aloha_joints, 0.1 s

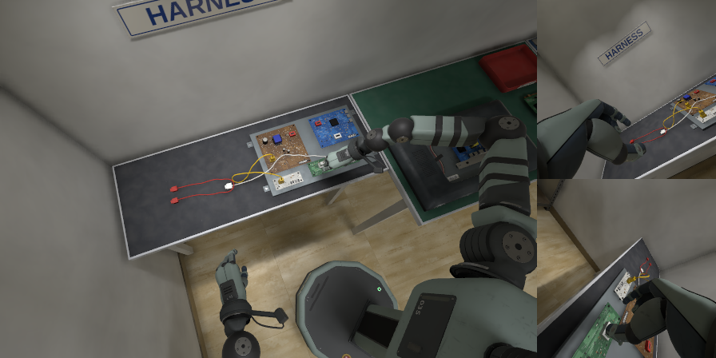R joints 91 82 70 108 34 -5 -118, 452 -343 94, 12 -8 -99, 65 76 2, 25, tips 13 13 105, 13 66 106, 5 37 63, -8 34 55. L joints 116 58 63 120 19 10 -55, 522 96 294, 20 -46 -86, -81 41 -41, 21, tips 13 -16 104, 13 -63 105, 5 -37 62, -8 -34 55. Torso joints 763. Base. Camera 445 97 985, 18 -30 -94, -84 -54 1
[2.026, 1.016, 1.101, 2.102, 0.324, 0.181, -0.963, 0.26, 0.013, -0.016, 0.104, 0.013, -0.063, 0.105, 0.005, -0.037, 0.062, -0.008, -0.034, 0.055, 1.588, 1.437, 1.220, 1.883, 0.596, -0.082, -2.063, 0.31, 0.013, 0.013, 0.105, 0.013, 0.066, 0.106, 0.005, 0.037, 0.063, -0.008, 0.034, 0.055, 0.763, 0.000, 0.000, 0.000]

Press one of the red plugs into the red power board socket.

[2.026, 1.015, 1.101, 2.101, 0.323, 0.181, -0.962, 0.26, 0.013, -0.016, 0.104, 0.013, -0.063, 0.105, 0.005, -0.037, 0.063, -0.008, -0.033, 0.056, 1.613, 1.445, 1.231, 1.898, 0.631, -0.085, -2.049, 0.31, 0.013, 0.013, 0.105, 0.012, 0.066, 0.106, 0.005, 0.037, 0.063, -0.008, 0.034, 0.055, 0.763, 0.000, 0.000, 0.000]
